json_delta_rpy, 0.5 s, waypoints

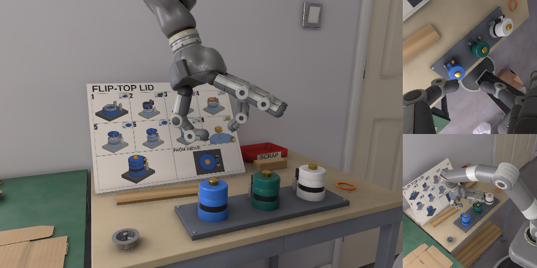R 541 13 178, -29 -24 -93, -72 -59 37, 42, tips 0 -34 158, 30 125 157, 0 31 160, -30 124 158. Base. Camera 93 319 303, 84 -50 -22, -51 -86 0

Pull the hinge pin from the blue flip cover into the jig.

{"arm": {"position": {"x": 0.2, "y": -1.1, "z": -3.3}, "rotation": {"roll": -0.9, "pitch": 1.7, "yaw": -23.4}, "grip": 0.28, "thumb": {"thumb_x": 0.0, "thumb_y": -0.1, "thumb_z": -0.5}, "index": {"index_x": 0.0, "index_y": -0.4, "index_z": -0.5}, "middle": {"middle_x": 0.0, "middle_y": 0.3, "middle_z": 0.1}, "ring": {"ring_x": 0.0, "ring_y": 0.9, "ring_z": -0.9}}, "base": {"forward": 0.2, "left": 0.0, "turn_left": 0.0}}
